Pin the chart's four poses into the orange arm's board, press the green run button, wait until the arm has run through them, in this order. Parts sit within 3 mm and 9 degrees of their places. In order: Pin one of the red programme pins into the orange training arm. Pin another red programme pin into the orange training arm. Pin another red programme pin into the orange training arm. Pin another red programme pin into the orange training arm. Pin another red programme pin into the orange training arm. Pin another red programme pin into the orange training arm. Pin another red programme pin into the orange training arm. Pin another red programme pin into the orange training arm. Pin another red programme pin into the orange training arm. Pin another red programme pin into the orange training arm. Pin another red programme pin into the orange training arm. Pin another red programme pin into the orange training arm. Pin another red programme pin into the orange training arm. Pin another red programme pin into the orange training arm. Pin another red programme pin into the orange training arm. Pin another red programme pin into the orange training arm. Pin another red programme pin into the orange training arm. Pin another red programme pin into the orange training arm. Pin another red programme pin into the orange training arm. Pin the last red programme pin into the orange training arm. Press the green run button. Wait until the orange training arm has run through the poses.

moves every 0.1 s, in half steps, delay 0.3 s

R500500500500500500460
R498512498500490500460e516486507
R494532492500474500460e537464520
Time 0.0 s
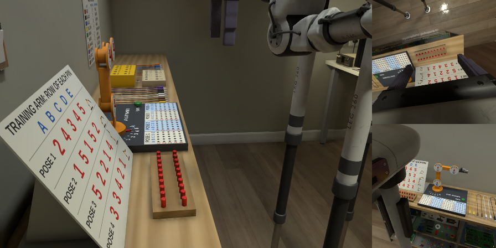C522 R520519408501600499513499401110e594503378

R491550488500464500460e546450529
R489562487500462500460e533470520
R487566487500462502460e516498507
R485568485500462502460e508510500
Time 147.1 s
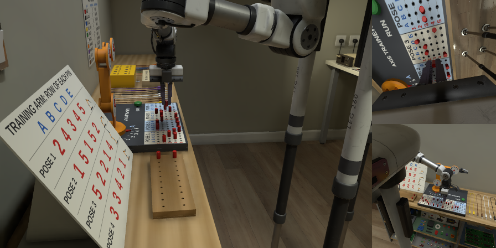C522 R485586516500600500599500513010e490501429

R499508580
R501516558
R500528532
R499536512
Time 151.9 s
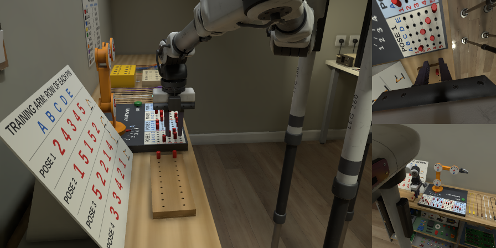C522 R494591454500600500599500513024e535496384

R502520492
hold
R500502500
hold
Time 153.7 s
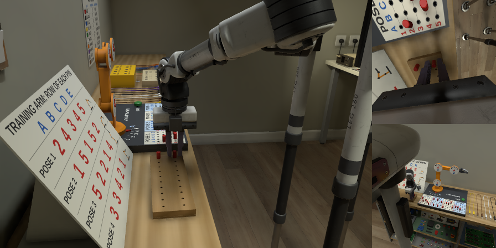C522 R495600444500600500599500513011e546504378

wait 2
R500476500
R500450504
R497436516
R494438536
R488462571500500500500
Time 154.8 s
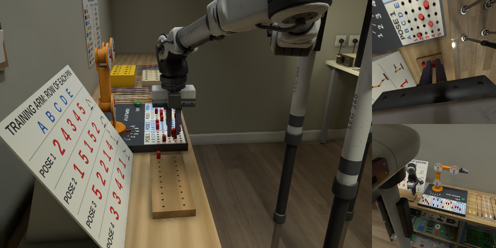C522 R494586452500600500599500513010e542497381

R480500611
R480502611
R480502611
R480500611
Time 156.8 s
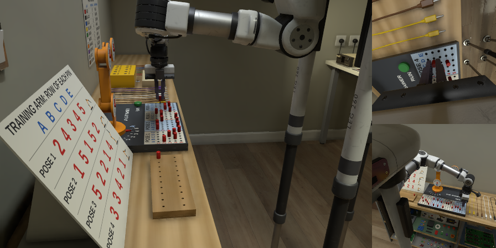C522 R476593550500600500599500513010e481512462

R502504502
R500510502
R500516500
R500520498
R502520500
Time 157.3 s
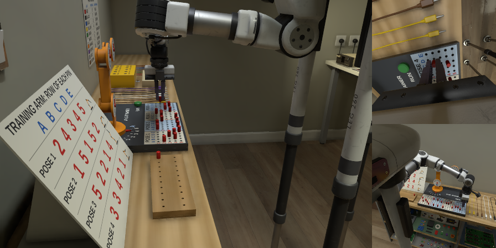C522 R477593550500600500599500513010e481512462

R500514500
R500504500
R500504500
hold
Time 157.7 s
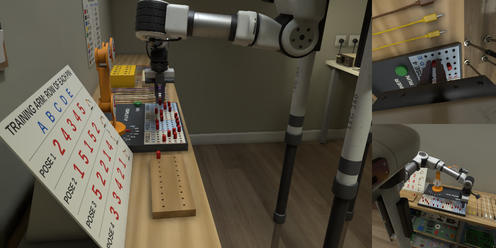C522 R476597550500600500599500513010e481514462

R500504500500500500515
R500504500500500500513
hold
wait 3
R500496500
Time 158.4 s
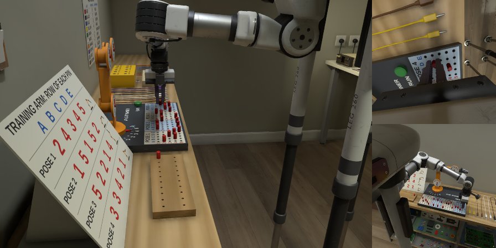C522 R477598550500600500599500514015e481514462

R500478500
R500460496
R501462476
R503478450
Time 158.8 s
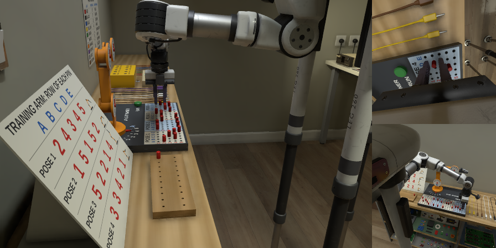C522 R477597550500600500599500514023e481515462

R505490422
R506496401
R508498391
R508500391
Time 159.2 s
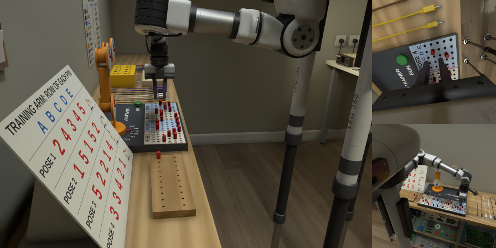C522 R477591543500600500599500513023e482510456

R508500391
R508500389
R508500389
R508500391
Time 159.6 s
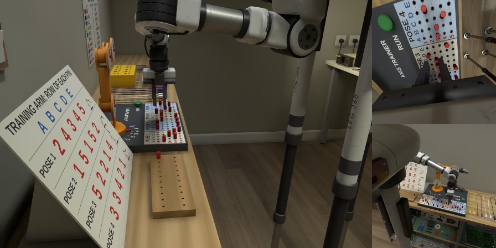C522 R479591520500600501599500513023e486506435

R508500391
R508500389
R508500389
R508500391
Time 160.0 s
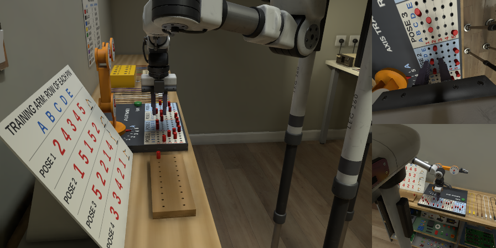C522 R480591496500600500599500513023e497503414

R508500391
R508500389
R508500389e593498440
R508500393
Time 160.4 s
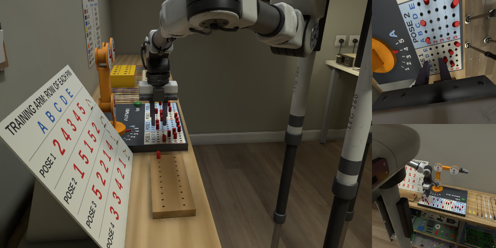C522 R482591473500600500599500513023e514500396

R507506409
R504512430
R502518460
R501522484
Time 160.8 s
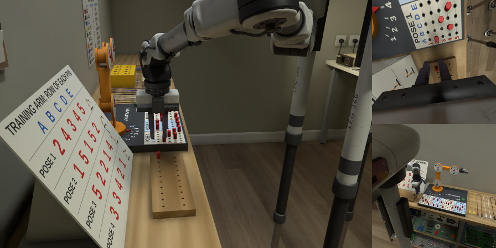C522 R484591450500600500599500513023e534499384

R502516496
R500506500
hold
hold
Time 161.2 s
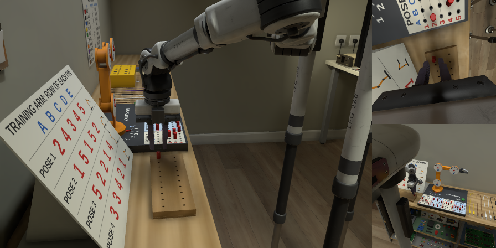C522 R484595442500600500599500513023e541500381

R500514500
R500526502
R498526502
R498516500
R500508500
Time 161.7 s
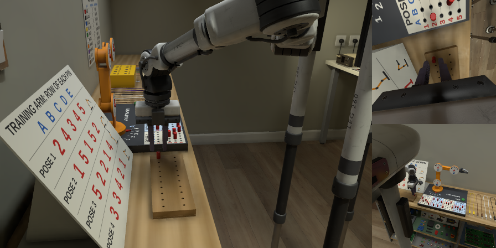C522 R484596442500600500599500513023e540501381

hold
hold
R500500500500500500477
hold
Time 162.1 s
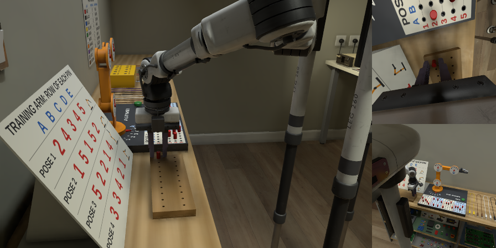C522 R484600442500600500599500514023e539504381

hold
hold
hold
hold
hold
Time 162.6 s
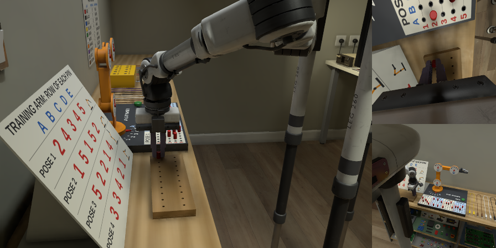C522 R484600443500600500599500514010e539504381

hold
R500474500
R500448502
R499436516
R496440536
R492462567
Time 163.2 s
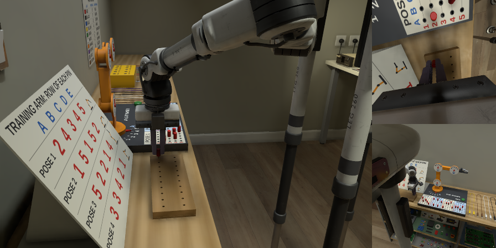C522 R484596443500600500599500513010e540503381

R489486593
R488500605
R488502607
R488500605
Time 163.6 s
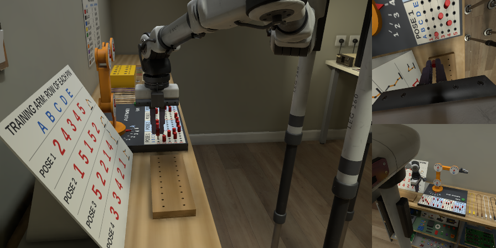C522 R483586453500600500599500514010e536496384

R488500605
R488500605
R490500605
R488500605
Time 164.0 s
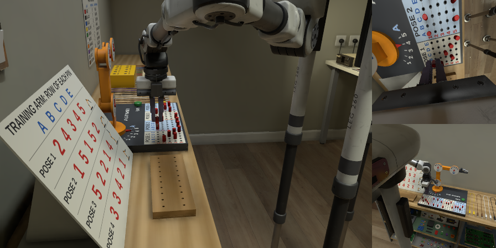C522 R480586475500600500599500513010e517497395

R488500605
R488502605
R488500603
R488500603
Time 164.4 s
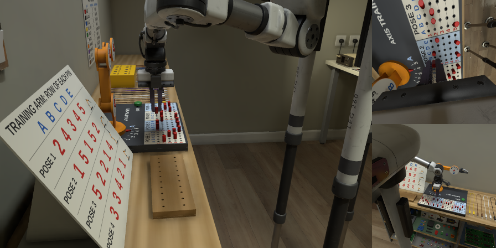C522 R478586498500600500599500514010e500499412

R490500605
R490502605
R488500603
R488500603
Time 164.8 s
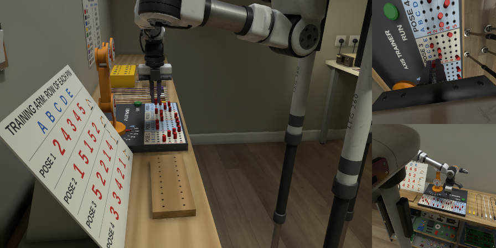C522 R475586520500600500599500514010e489502431

R488502601
R491508583
R493516558
R496530530
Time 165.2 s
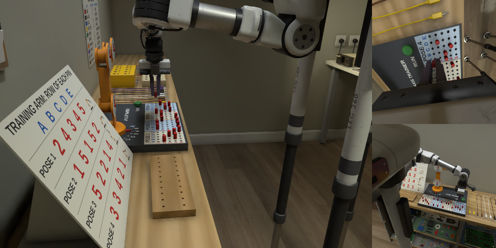C522 R473586543501600500599499514010e483506452

R497536512
R500526504
hold
hold
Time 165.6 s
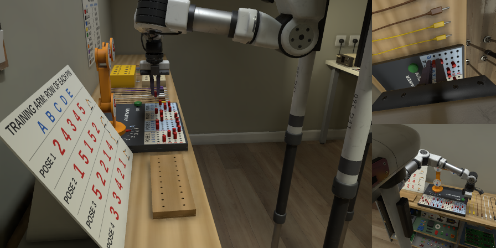C522 R472591553500600500599500514010e481510465

hold
R498502500
R498506500
R500510500
R502514500
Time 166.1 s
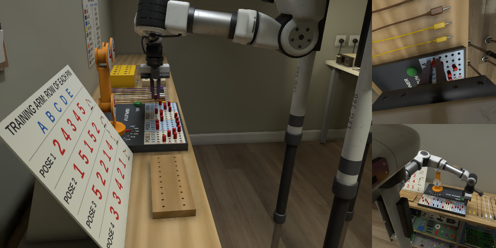C522 R472593554500600500599500513010e481512466

R502520500
R500522500
R500514500
hold
